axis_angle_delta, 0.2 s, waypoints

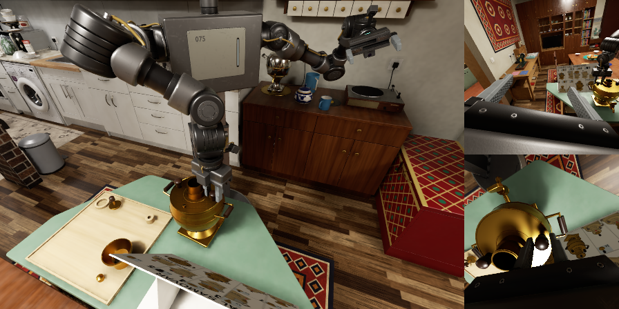R 512 -155 218, 0 0 -100, 83 55 0, 32. L 445 398 556, 80 -58 -15, -59 -72 -37, 110. Base. Camera 956 -260 713, -75 28 -60, 36 93 -1

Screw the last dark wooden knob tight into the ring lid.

right position: 0.1 -0.1 0.1; rotation: 0.00 0.00 1.00 22.0
left position: 0.0 0.0 0.0
base: 0.0 0.0 0.0
